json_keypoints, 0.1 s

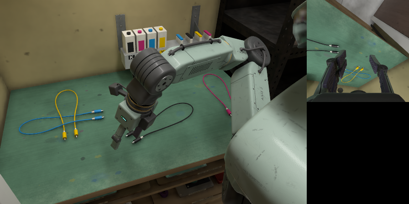R 525 127 146, 32 14 -94, -24 97 6, 59. Base. Camera 128 339 628, 61 -47 -63, -61 -79 0
{"arm": {"points": [486.5, 110.6, 258.4, 534.3, 89.4, 143.4, 515.1, 165.5, 148.3]}, "base": [0.0, 0.0, 0.000]}

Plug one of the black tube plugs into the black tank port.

{"arm": {"points": [494.1, 96.5, 249.7, 538.6, 89.7, 135.8, 540.4, 137.3, 144.0]}, "base": [-0.2, 0.2, 0.000]}
